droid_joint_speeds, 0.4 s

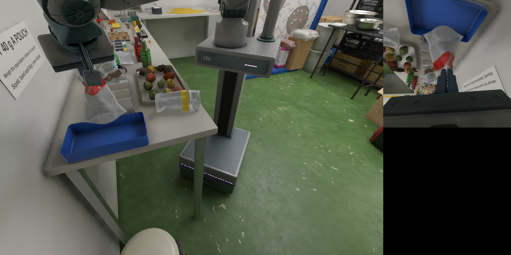R joints -17 73 -64 50 19 85 96, 680 -186 1054, -30 -58 -76, 88 -47 0, 1. Torso joints 601. Base. Camera 938 210 1236, -68 -31 -66, -42 91 0

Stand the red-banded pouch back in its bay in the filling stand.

[-0.01, 0.15, 0.08, 0.03, 0.05, -0.16, 0.11, 0.97, 0.000, 0.000, 0.000, 0.000]
